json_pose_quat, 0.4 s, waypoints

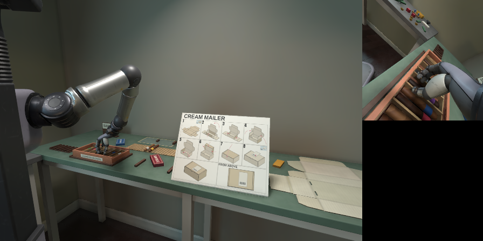R 385 -194 43, -15 9 -98, 48 88 1, 21, tips 13 23 105, 20 57 106, 5 57 106, -8 34 53. Base. Camera -616 -473 411, 97 -14 -20, -14 -99 1
{"arm": {"position": [0.385, -0.194, 0.043], "rotation": [0.085, -0.248, -0.965, -0.025], "gripper": 0.021, "thumb": [0.013, 0.023, 0.105], "index": [0.020, 0.057, 0.106], "middle": [0.005, 0.057, 0.106], "ring": [-0.008, 0.034, 0.053]}, "base": [0.000, 0.000, 0.000]}

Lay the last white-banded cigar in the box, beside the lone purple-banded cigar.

{"arm": {"position": [0.384, -0.195, 0.060], "rotation": [0.087, -0.249, -0.964, -0.026], "thumb": [0.013, 0.022, 0.105], "ring": [-0.008, 0.034, 0.055]}}
